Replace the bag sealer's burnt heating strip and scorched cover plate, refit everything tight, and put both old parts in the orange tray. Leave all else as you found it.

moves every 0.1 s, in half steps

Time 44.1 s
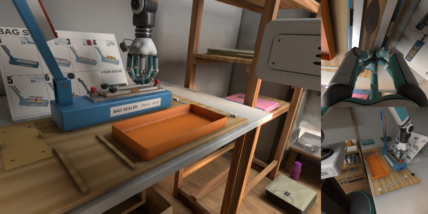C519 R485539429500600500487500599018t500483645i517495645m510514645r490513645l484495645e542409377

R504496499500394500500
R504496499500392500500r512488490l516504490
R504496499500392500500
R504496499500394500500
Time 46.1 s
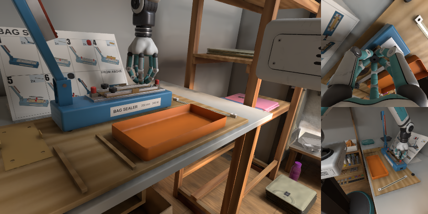C519 R485538429500600500555500417022t500481646i519494646m511515645r488515646l482494646e542409377

R502498500500568502500t500499499i501500499m501501499r500502499l499500499
R504498499500598502500t500495500i505498500m503504501r497505500l495499500
R504496501500606500500t500493501i505498501m504506501r497505501l494498500
R502498501500608500500t500495501r497504501l495498501
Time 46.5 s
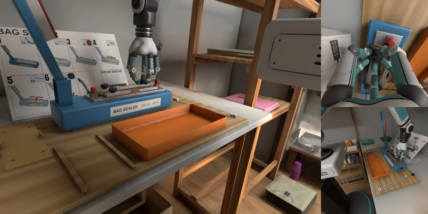C519 R485538429500600500488500401032t500475646i523493646m514519646r486519646l477493646e542408377

R502498500500608500500m502503501
R502498500500606500500
R502498500500606500500
R502498500500606500500
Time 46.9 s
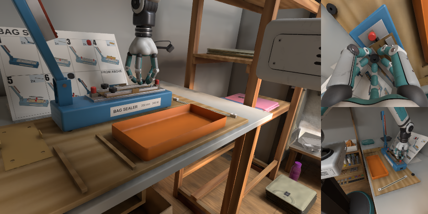C519 R485538429500600500421500438035t500474646i524492646m515521647r485520646l476492646e542408377

R504498499500606500500r499501500
R504498499500608500500
R502498500500608500500
R502498500500606500500
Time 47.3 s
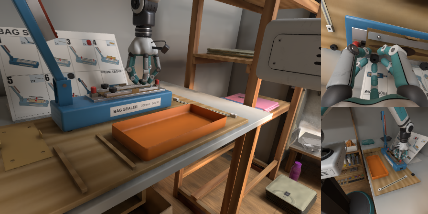C519 R485538429500600500401500512036t500474646i524492646m515521647r484521646l476492646e542409377

R502498500500606500500
R504498499500606500500
R504498499500606500500
R504498501500608500500
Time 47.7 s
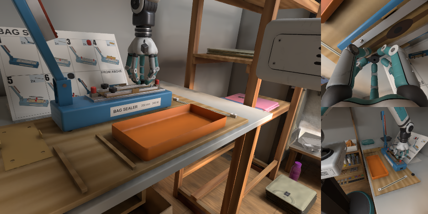C519 R485538429501600500439500579036t500474646i524492646m515521647r484521646l476492646e542409377

R502498501500608502500
R502498500500606502500
R502498500500606500500
R502498500500606500500
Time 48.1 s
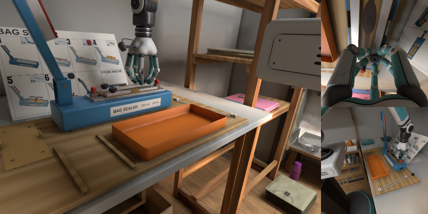C519 R485538429500600500513500599036t500474646i524492646m515521647r484521646l476492646e542409377

R504498499500606500500
R504498499500606500500
R504498499500608500500
R502498500500608500500
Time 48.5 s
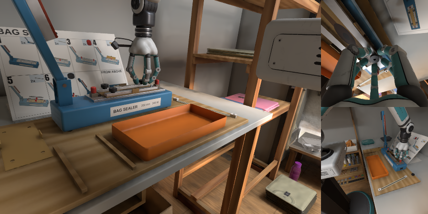C519 R485538429500600499579500561036t500474646i524492646m515521647r484521646l476492646e542409377

R502498500500606500500t500503500i498501500m498497500r501499500l502501500
R502498500502606500500t500506500i495502500m496494500r503496500l506502500
R504498499502590500500t500504500i496501500m497496500r505493500
R504498499500550502500t500505500i496501500m497495499r506493500
